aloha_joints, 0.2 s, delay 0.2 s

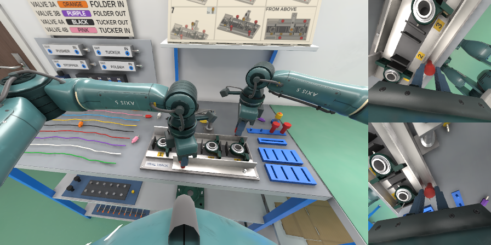R joints 90 47 -86 101 -89 94 163, 469 -210 66, 0 0 -100, 95 -32 0, 26. L joints 94 18 -90 113 -86 89 -162, 344 4 65, 0 0 -100, -97 -23 0, 26. Torso joints 327. Base. Head 0 41. Camera 114 0 413, 75 0 -66, 0 -100 0
[1.644, 0.311, -1.571, 1.971, -1.500, 1.562, -2.820, 0.23, 1.575, 0.813, -1.505, 1.757, -1.554, 1.638, 2.846, 0.23, 0.327, 0.000, 0.000, 0.000, 0.000, 0.720]

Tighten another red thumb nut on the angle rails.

[1.643, 0.311, -1.568, 1.965, -1.490, 1.563, -2.825, 0.37, 1.577, 0.812, -1.504, 1.754, -1.551, 1.641, 2.844, 0.37, 0.327, 0.000, 0.000, 0.000, -0.001, 0.720]
